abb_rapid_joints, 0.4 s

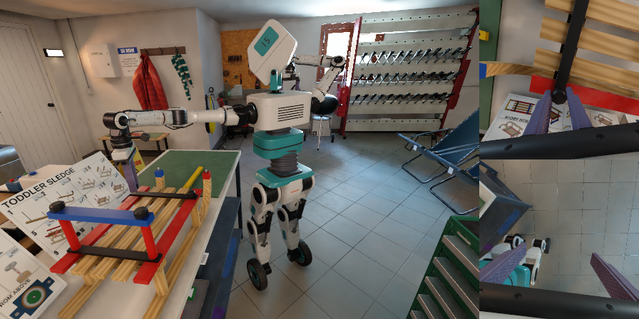R joints -3 131 33 110 -41 97 -143, 321 -300 367, 0 0 -100, 0 -100 0, 128. L joints 122 81 49 48 -87 -101 125, -104 787 187, 0 0 -100, -97 25 0, 29. Torso joints 388. Base. Camera -947 746 602, 82 -41 -40, -46 -89 -4
T_ROB_R: MoveAbsJ [-2.6,131.2,33.1,110.1,-41.2,97.1,-143.0], vmax, fine, tool0;
T_ROB_R: g_MoveTo 128.0;
T_ROB_L: MoveAbsJ [121.6,80.9,48.6,48.3,-86.8,-100.7,124.8], vmax, fine, tool0;
T_ROB_L: g_MoveTo 28.6;
Set_torso [387.6];
Set_base [0.0,0.0,0.0];

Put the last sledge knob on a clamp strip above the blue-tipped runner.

T_ROB_L: MoveAbsJ [121.4,80.3,52.0,49.0,-89.2,-98.5,124.5], vmax, fine, tool0;
T_ROB_L: g_MoveTo 0.0;
